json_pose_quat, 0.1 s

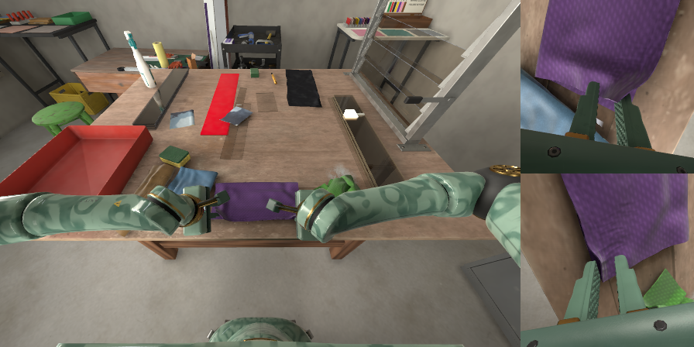R 422 -111 28, 46 0 -89, 89 0 46, 18. L 435 133 30, 48 -20 -86, -88 -9 -47, 18. Base. Head 0 50. Camera 182 0 497, 64 0 -77, 0 -100 0
{"right": {"position": [0.422, -0.111, 0.028], "rotation": [0.168, 0.689, 0.686, 0.166], "gripper": 0.018}, "left": {"position": [0.435, 0.133, 0.030], "rotation": [0.096, -0.696, 0.666, -0.250], "gripper": 0.018}, "base": [0.000, 0.000, 0.000], "head": [0.002, 0.873]}

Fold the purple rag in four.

{"right": {"position": [0.421, -0.111, 0.029], "rotation": [0.165, 0.689, 0.685, 0.169]}, "left": {"position": [0.435, 0.133, 0.031], "rotation": [0.098, -0.699, 0.663, -0.248]}}
